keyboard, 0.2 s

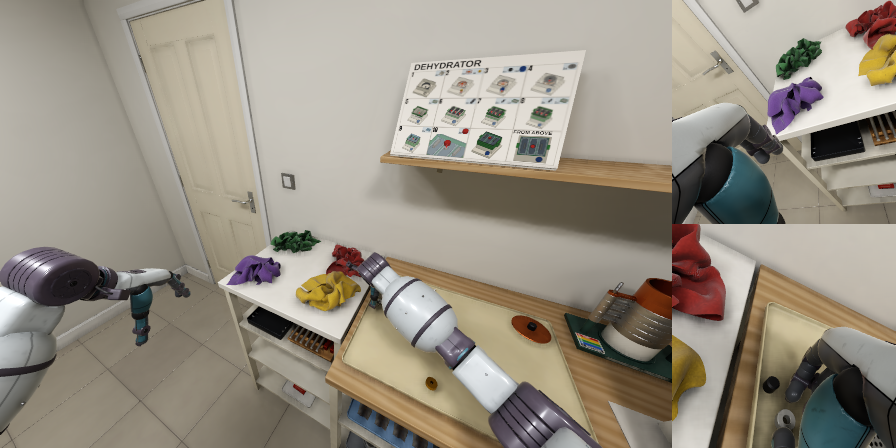R 174 677 630, -5 100 -5, 71 7 70, 17, tips 24 32 133, 26 85 136, 9 54 92. L -443 472 405, 0 100 0, -7 0 -100, 119, tips 21 14 152, 30 -130 154, 6 -130 154. Base. Camera 684, 0 47 88, 100 0 0

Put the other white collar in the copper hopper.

R> x4 thumb 0 4 0 index 0 -4 0
